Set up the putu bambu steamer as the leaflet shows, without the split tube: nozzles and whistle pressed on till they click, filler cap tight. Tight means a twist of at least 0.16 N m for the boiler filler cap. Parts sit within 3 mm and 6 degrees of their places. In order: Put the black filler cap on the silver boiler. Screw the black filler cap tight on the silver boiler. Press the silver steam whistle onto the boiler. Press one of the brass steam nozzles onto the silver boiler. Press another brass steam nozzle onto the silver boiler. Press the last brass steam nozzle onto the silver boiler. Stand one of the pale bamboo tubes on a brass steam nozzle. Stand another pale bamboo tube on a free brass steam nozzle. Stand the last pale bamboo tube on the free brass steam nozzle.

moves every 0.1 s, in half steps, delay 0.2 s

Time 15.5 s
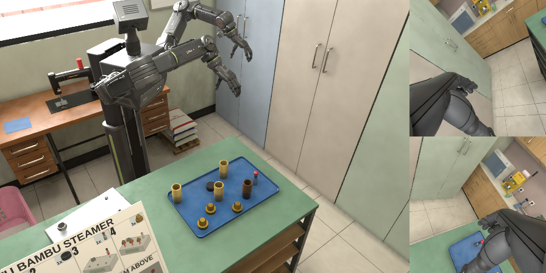C538 R526653523500600500589500455080t513490603i518589604m503589605r489590602l476588586e451609478 L548659617500600500411500545081t513510603i518411604m503410605r489410602l476412586e474616681

hold
Ri501500500r500491501l500498501
Rm501500500r500464495l502480506
Ri502500500m502500500r502446473l505455497
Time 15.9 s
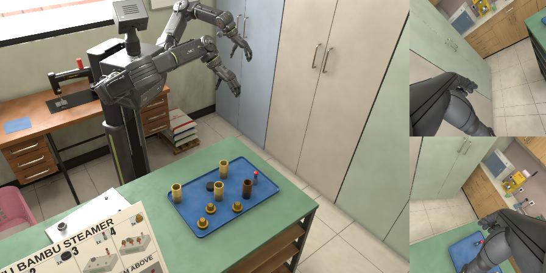C538 R525652522500600500589500455080t513490603i518589604m503589605r489590602l476588586e451609477 L548659617500600500411500545081t513510603i518411604m503410605r489410602l476412586e474616681

Rr502455456l506448474
Rl504466460
Rr501496480l502488467
Rl500499487
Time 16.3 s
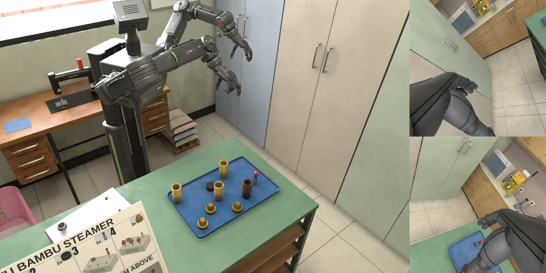C538 R525653522500600500589500455080t513490603i519589604m505589605r491537579l480544584e451609477 L548659617500600500411500545081t513510603i518411604m503410605r489410602l476412586e474616681

Ri500499500r500501495l500501495
R495506493500496500500t500506501i500491501m500494500e494498495
R492514480500488500500t500511501i500486501m500488500e481496484
R486530462500478500500t500511501i500491501m500488500e462496468
